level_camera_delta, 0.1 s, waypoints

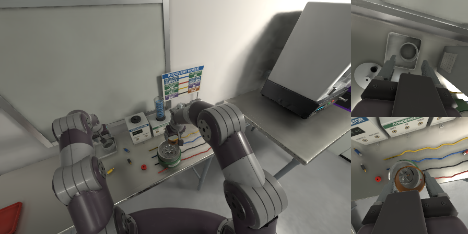R -12 607 487, -14 95 30, 91 0 41, 76. L -464 687 535, -15 95 27, 87 0 50, 70. Base. Camera 817, 0 69 73, 100 0 0

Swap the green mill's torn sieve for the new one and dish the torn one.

R500500500500500500490 L492521510501500500522 B501500500
